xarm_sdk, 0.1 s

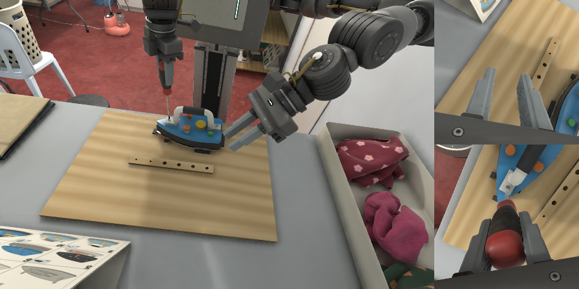R 409 -73 1023, 0 0 -100, 66 75 0, 29. L 605 141 1039, 30 -64 -71, -91 -42 0, 26. Camera 917 126 1367, -66 -3 -75, -17 98 11
right.set_servo_cartesian([409.2, -72.6, 1023.2, -179.9, -0.1, 138.7])
right.set_gripper_position(221)
left.set_servo_cartesian([605.3, 141.3, 1038.5, 179.9, -44.9, -64.9])
left.set_gripper_position(199)

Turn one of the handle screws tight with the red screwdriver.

right.set_servo_cartesian([408.8, -72.5, 1018.1, -179.9, 0.0, 140.8])
right.set_gripper_position(3)
left.set_servo_cartesian([605.4, 141.1, 1038.5, 179.8, -44.9, -64.9])
